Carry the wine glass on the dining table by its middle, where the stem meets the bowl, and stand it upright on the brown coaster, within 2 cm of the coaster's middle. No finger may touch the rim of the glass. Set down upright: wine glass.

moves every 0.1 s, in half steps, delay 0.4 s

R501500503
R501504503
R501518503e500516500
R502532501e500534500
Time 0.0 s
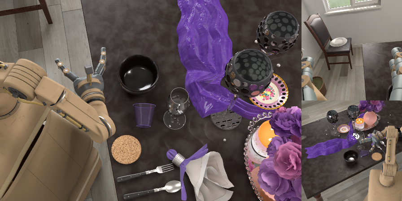C567 R454744387472516595596508527106t500437622i510562623m490562623e431704352

R502544501e500544500
R501554503e503548499
R501552503e503546499
R501542503e500540500
R501538503e500538500
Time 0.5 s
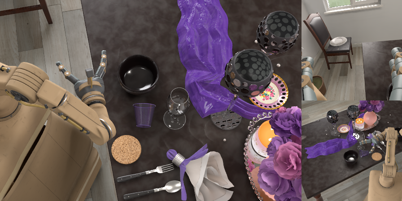C567 R454749387472516595596508527106t500437622i510562623m490562623e431707352

R501536503e499538502
R502538501e500540500
R502538501e500540500
R501530503e496536502
R501516503e496520502
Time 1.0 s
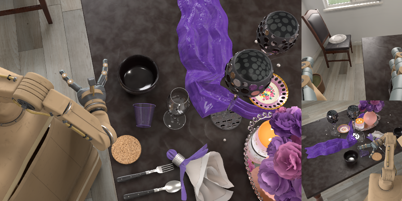C567 R454761388472516595596508527106t500437622i510562623m490562623e432719352

hold
hold
hold
hold
R512506496499506502500t500504500i500496500m500496500
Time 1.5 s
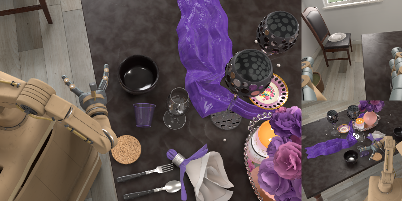C567 R454769388472516595596508527106t500437622i510562623m490562623e431729352

R523514488499514502500t500510500i500490500m500490500
R536520479497522501500t500512500i500489500m500489500
R544526473496528502500t500510499i500489499m500489499
R549530469495532504500t500508499i500490499m500490499
R555532467495534504500t500506500i500489500m500489500
R556532466495534504500t500506500i500488500m500488500
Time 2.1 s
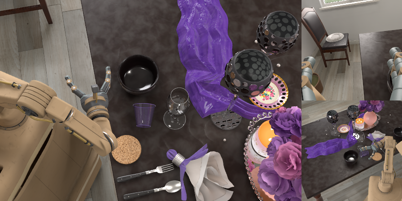C567 R457770386477516596597509522103t500441623i510558624m490558624e431730351

R557532464495534504500t500506500i500488500m500488500
R557532464493536503500t500507500i500489500m500489500
R556532466493536503500t500508500i500495500m500495500
R556532466495536504500t500508500i500496500m500496500
R557532467495536504500t500509500
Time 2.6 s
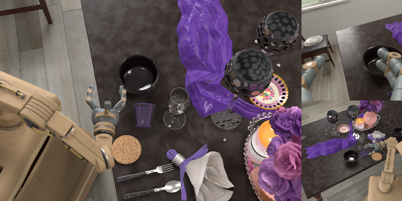C567 R471778377504519598599513493073t500454622i510541623m490541623e432735344

R559530468495536504500t500499500i500496500m500496500
R561532472495534504500t500510498i500489498m500489498
R563532477495532504500t500501500i500499500m500499500
R564528483495532504500t500511498i500495499m500495499
R559524491496528502500t500500501i500505501m500505501
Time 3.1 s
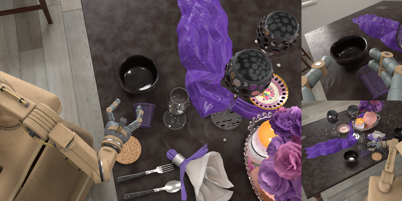C567 R485786368532523592592515464053t500464622i510531623m490531623e433741340

R551522496496522502500
R543516502496516502500
R532512505497512501500t500498500
R516506505
hold
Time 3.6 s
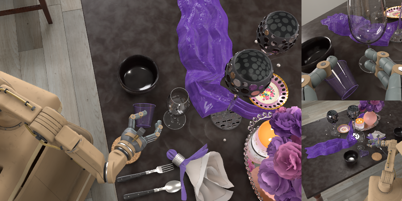C567 R504795361558528577576517437038t500473621i510525623m490525623e436746341

R502500501
hold
R501500503
hold
hold
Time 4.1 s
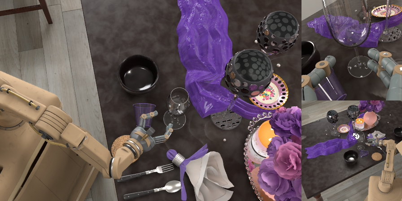C567 R511798360564529571570517430046t500469622i510529623m490529623e438749342

R501500503
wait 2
R507508509504500498500t500503500i500497500m500497500
R514518515506502494500t500505500i500495500m500495500
R520526521508502491500t500505500i500495500m500495500
R526530527512500488500i500497500m500497500
R529530529513500489500t500511497i500491498m500491498
R529528529513502489500t500503499i500497499m500497499
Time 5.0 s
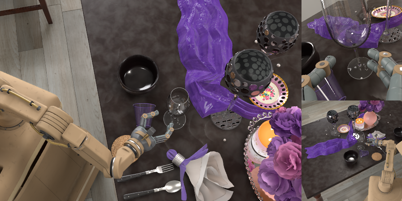C567 R512799362564527571570517430044t500470622i510528623m490528623e439750343

R526520530512502488500t500499500i500501500m500501500
R523514528508502491500i500503501m500503501
R517508522507502492500t500497501
R514502515506502494500
R508500510
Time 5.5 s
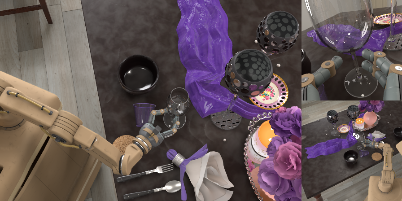C567 R519806369567512573571518432028t500479621i510521622m490521622e443765345

hold
hold
hold
Rt500504500i500495500m500495500
hold
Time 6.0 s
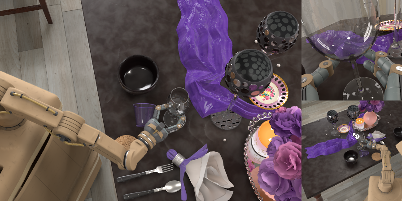C567 R523807373568505573571517432034t500475622i510524623m490524623e443774349

Rt500504500i500495500m500495500
Rt500504500i500495500m500495500
Rt500504500i500495500m500495500
Rt500504500i500495500m500495500
Rt500504500i500495500m500495500
Rt500504500i500495500m500495500
Rt500504500i500497500m500495500
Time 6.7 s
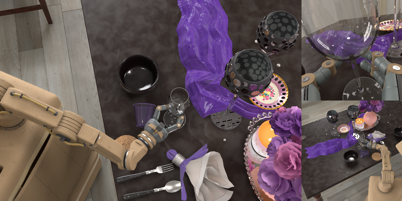C567 R523807373568505573571517432026t500479622i510519623m490519623e443774349

Rt500504500i500500499m500495500
Rt500505500m500495500
Rt500505500i500501500m500495500
Rt500501499i500498499m500498499
Rt500504498i500494499m500495498
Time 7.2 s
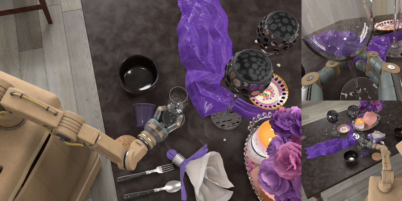C567 R523807373568505573571517432013t500485622i510513624m490511623e443774349

Rm500496498
Rm500496498
Ri500497499
hold
hold
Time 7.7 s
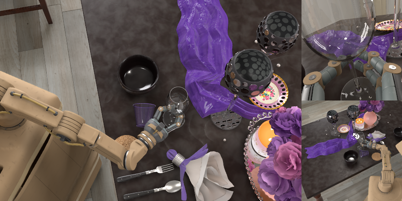C567 R523807373568505573571517432009t500487622i510513623m490508624e443774349

R499490502
R499478502
R499468502
R501462503
R501464503t500505498i500496499
R499472502t500506498m500496499
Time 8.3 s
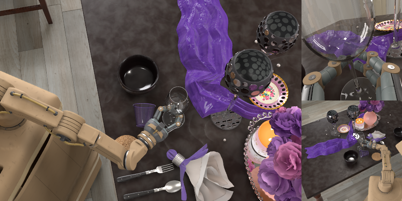C567 R523807373568505573571518432009t500487622i510512623m490508623e444773349

R499484502i500495498m500495498
hold
hold
hold
R503494490
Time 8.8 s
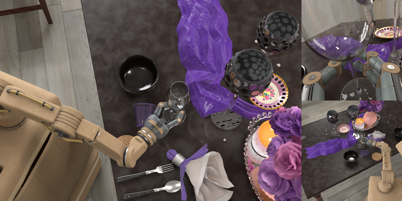C567 R523798373568506573571517432008t500488622i510512623m490508623e444764349

R504488477
R502482466
R496476456500498500500
R485470444
R473470437500496500500
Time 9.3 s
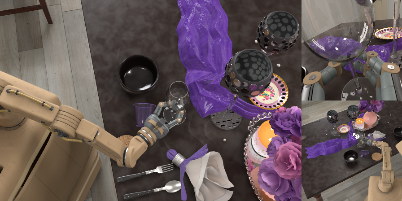C567 R523797372568505573571517432008t500488622i510512623m490508623e444763348

R459470436500496500500
R448474439500496500500
R437478446500496500500
R430484453500494500500
R424492464500494500500
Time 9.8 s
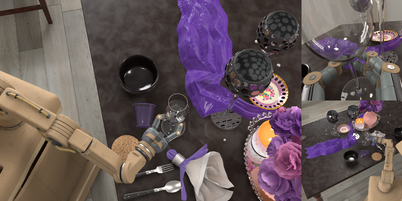C567 R520790358567505574573517433008t500488622i510512623m490508623e440765341

R418500474500494500500
R418514488
R426526502500496500500
R442538512500494500500
R457548516
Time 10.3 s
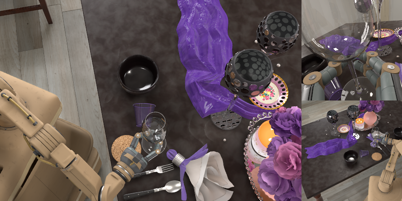C567 R505786344564506576575518436008t500488622i510512623m490508623e432756332

R473552519
R484548516
R492542509
R497536505
R500526504
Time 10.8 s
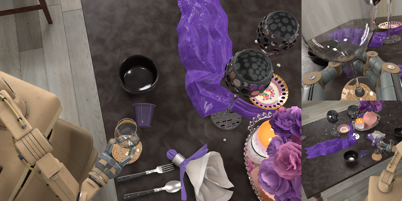C567 R485792342562505578577518438008t500488622i510511623m490508623e426752327

R500520504
R499512502
R500506500
hold
Rt500506498i500497500
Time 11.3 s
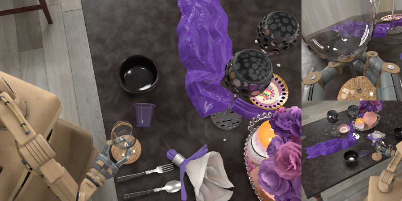C567 R482804345561505579577518439008t500488622i510511623m490508623e427759326

R501502503
hold
Rt500505498i500499499m500496498
R502504501t500501499m500498499
R502506501t500499500i500501500m500501500
R501506503t500498500i500502500
R500504500t500498500i500503500m500502500
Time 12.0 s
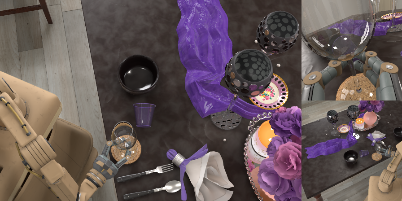C567 R482806345561505579577518439007t500488622i510510623m490508623e427761326

R494502494t500497500i500504500m500503500
R489498487t500495500i500506500m500507500
R483496478t500490500i500511501m500513500
R475494471t500485500i500515501m500517500
R470486461t500484500i500517500m500518500
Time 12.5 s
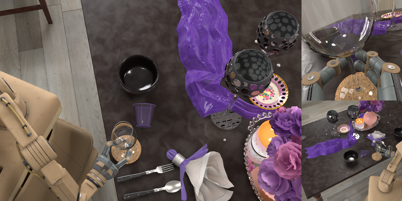C567 R482807345561506579577518439010t500486622i510512623m490510623e427762326

R466480456
R466472459
R471468464
R480470474
R489476484
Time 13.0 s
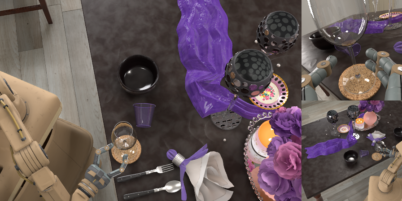C567 R475805336561506579577518439045t500469622i510529623m490528623e422762323

R494486494
hold
hold
hold
hold
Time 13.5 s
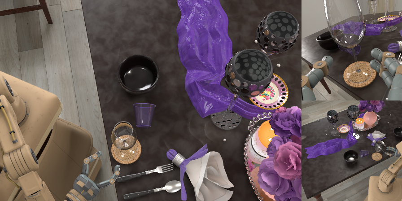C567 R469798328561506579577518439054t500465622i510534623m490533623e417759320

hold
hold
hold
hold
hold
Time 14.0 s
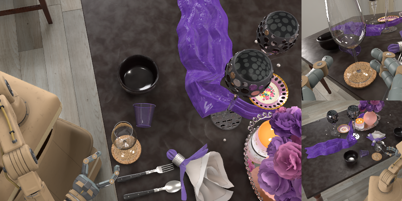C567 R469798328561506579577518439054t500465622i510534623m490533623e417759319

hold
hold
hold
hold
hold
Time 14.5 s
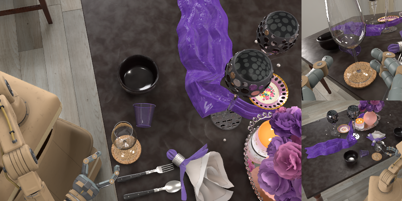C567 R469798328561506579577518439054t500465622i510534623m490533623e417759319

done
